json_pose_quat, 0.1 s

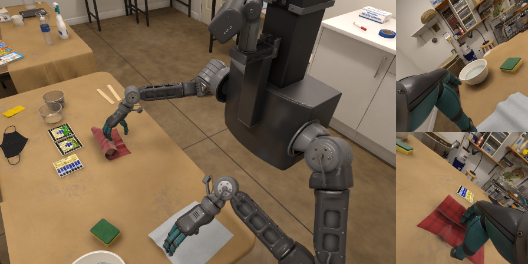R 334 -599 50, 1 0 -100, 100 -5 1, 63, tips 15 6 125, 21 85 125, 4 84 126, -13 88 122. L 411 84 161, 26 0 -97, -97 0 -26, 96, tips 15 12 123, 21 -106 124, 4 -106 125, -13 -107 122. Base. Camera 669 470 1019, -46 -59 -66, -81 59 4
{"right": {"position": [0.334, -0.599, 0.050], "rotation": [0.004, 0.723, 0.691, 0.004], "gripper": 0.063, "thumb": [0.015, 0.006, 0.125], "index": [0.021, 0.085, 0.125], "middle": [0.004, 0.084, 0.126], "ring": [-0.013, 0.088, 0.122]}, "left": {"position": [0.411, 0.084, 0.161], "rotation": [0.091, -0.702, 0.700, -0.093], "gripper": 0.096, "thumb": [0.015, 0.012, 0.123], "index": [0.021, -0.106, 0.124], "middle": [0.004, -0.106, 0.125], "ring": [-0.013, -0.107, 0.122]}, "base": [0.000, 0.000, 0.000]}

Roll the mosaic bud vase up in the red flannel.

{"right": {"position": [0.324, -0.598, 0.043], "rotation": [-0.004, 0.723, 0.690, -0.001], "gripper": 0.065, "thumb": [0.015, 0.007, 0.125], "middle": [0.004, 0.087, 0.126]}, "left": {"position": [0.412, 0.084, 0.162], "rotation": [0.092, -0.702, 0.700, -0.093]}}
